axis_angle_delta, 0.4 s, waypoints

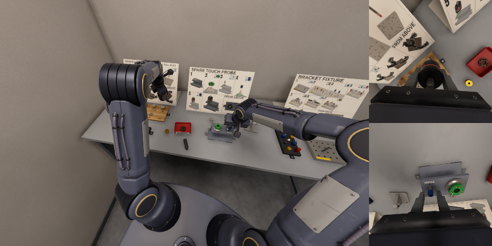R 539 -60 114, 34 5 -94, -16 99 0, 31. L 575 388 181, 33 13 -94, -53 -80 -29, 52. Base. Camera 45 29 666, 59 23 -77, 37 -93 0

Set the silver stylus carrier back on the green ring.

right position: 0.0 0.1 -1.6; rotation: -0.46 0.89 0.00 0.1; gripper: 0.0
left position: 0.0 0.0 0.0; gripper: 4.2
base: 0.0 0.0 0.0
